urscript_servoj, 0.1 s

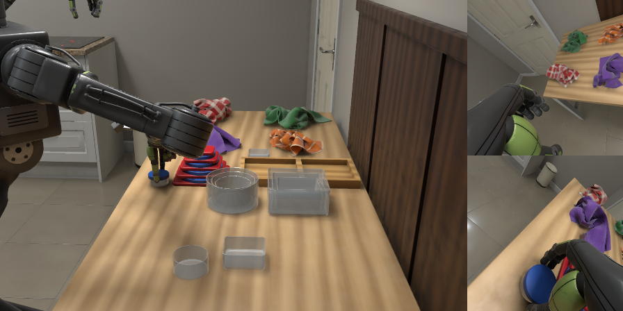R joints 62 48 -91 123 44 -49 31, 376 -75 35, 0 -1 -100, 59 80 0, 63, tips 15 6 124, 24 84 125, 7 85 125, -10 41 60, -22 40 55. L joints 118 75 -69 107 91 -102 32, 398 372 446, 0 0 -100, -100 0 0, 55, tips 15 -12 124, 21 -82 126, 4 -82 125, -12 -83 122, -27 -84 109. Torso joints 430. Base. Camera -258 -1211 591, 58 72 -37, 78 -63 0
servoj([1.0835, 0.8461, -1.5889, 2.1385, 0.7717, -0.8499, 0.5329]) # right
rq_move(87) # right
set_thumb([0.015, 0.006, 0.124]) # right
set_index([0.024, 0.084, 0.125]) # right
set_middle([0.007, 0.085, 0.125]) # right
set_ring([-0.010, 0.041, 0.060]) # right
set_little([-0.022, 0.040, 0.055]) # right
servoj([2.0528, 1.3069, -1.2085, 1.8710, 1.5916, -1.7788, 0.5585]) # left
rq_move(109) # left
set_thumb([0.015, -0.012, 0.124]) # left
set_index([0.021, -0.082, 0.126]) # left
set_middle([0.004, -0.082, 0.125]) # left
set_ring([-0.012, -0.083, 0.122]) # left
set_little([-0.027, -0.084, 0.109]) # left
set_torso([0.430])
set_base([0.000, 0.000, 0.0000])

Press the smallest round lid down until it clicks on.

servoj([1.1038, 0.8585, -1.5760, 2.1571, 0.8072, -0.8551, 0.5261]) # right
rq_move(143) # right
set_thumb([0.015, 0.019, 0.124]) # right
set_index([0.024, 0.072, 0.125]) # right
set_middle([0.007, 0.073, 0.125]) # right
set_ring([-0.010, 0.041, 0.066]) # right
set_little([-0.021, 0.039, 0.060]) # right
set_middle([0.004, -0.081, 0.125]) # left
set_little([-0.028, -0.085, 0.109]) # left
